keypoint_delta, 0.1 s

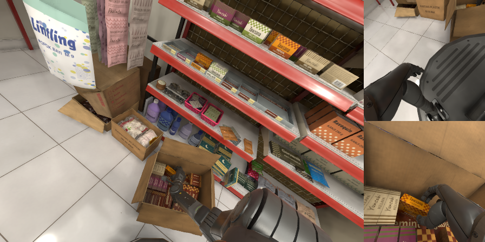R 269 901 353, -8 93 37, 50 -29 82, 41, tips 15 19 124, 24 75 125, 6 75 125, -10 40 66, -21 39 60. L -61 746 -222, 34 93 -16, 44 -31 -85, 96, tips 15 12 123, 21 -106 124, 4 -106 125, -13 -107 122, -28 -104 102. Base. Head -48 29. Camera 1050, 25 69 67, 94 -34 0

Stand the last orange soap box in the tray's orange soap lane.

R500511500498501496502499504t500500500i500499500m500500500r500500500l501500500
